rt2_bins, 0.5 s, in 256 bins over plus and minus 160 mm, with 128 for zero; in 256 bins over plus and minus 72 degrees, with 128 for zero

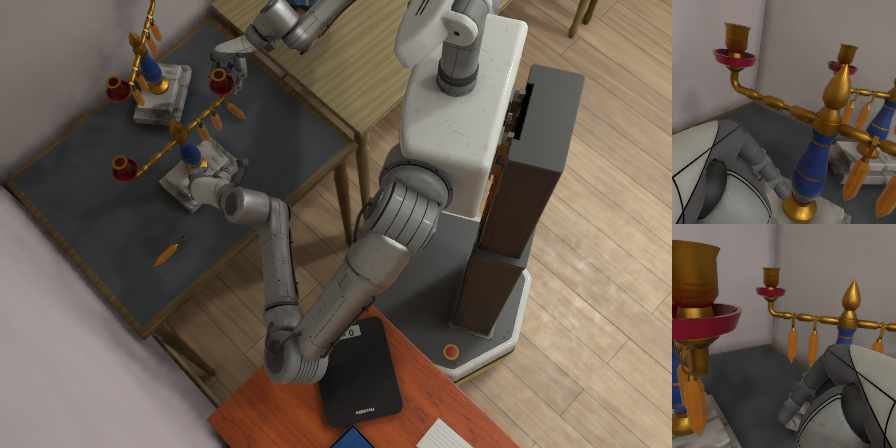R 645 -134 154, 6 58 -81, 96 19 21, 17, tips 15 28 134, 16 74 136, 7 47 80, -11 44 71. L 582 91 168, 22 -67 -71, -95 -31 0, 16, tips 15 -28 134, 17 -74 136, 7 -47 80, -11 -44 71. Base. Camera -29 705 1702, 17 -34 -92, -95 -31 -7

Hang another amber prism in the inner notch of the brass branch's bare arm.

0 123 126 107 100 118 152 214 128 128 128 128 128 128 128 128 128 128 128 128 128 128 128 128 128 128 214 128 128 128 128 128 128 128 128 128 128 128 128 128 128 128
